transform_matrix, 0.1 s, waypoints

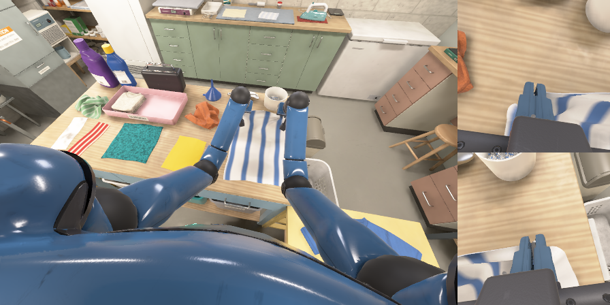R 729 -139 141, 57 0 -82, 0 -100 0, 7. L 712 73 141, 56 0 -83, 0 -100 0, 3. Base. Camera 98 14 709, 52 11 -85, 21 -98 0
right matrix: 0.823 0.003 0.568 0.729 0.002 -1.000 0.002 -0.139 0.568 -0.001 -0.823 0.141; gripper: 0.007
left matrix: 0.826 -0.003 0.564 0.712 -0.004 -1.000 -0.001 0.073 0.564 -0.001 -0.826 0.141; gripper: 0.003
base: 0.000 0.000 0.000

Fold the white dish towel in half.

right matrix: 0.828 -0.005 0.561 0.690 -0.005 -1.000 -0.003 -0.141 0.561 0.000 -0.828 0.157; gripper: 0.005
left matrix: 0.830 0.000 0.557 0.673 0.000 -1.000 -0.001 0.071 0.557 0.001 -0.830 0.158; gripper: 0.006
base: 0.001 0.000 0.000
